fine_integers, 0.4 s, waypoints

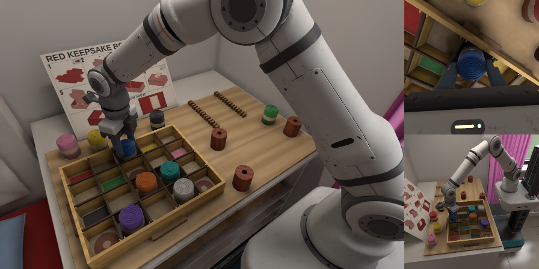R 582 300 96, -1 0 -100, 61 -79 -1, 52. Base. Camera 75 399 593, 58 -44 -68, -57 -82 5
58206,29962,9594,-29675,-10127,72,5187,0,0,0

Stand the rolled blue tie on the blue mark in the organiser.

58192,29956,8691,-29672,-10129,49,4221,-9,6,-4
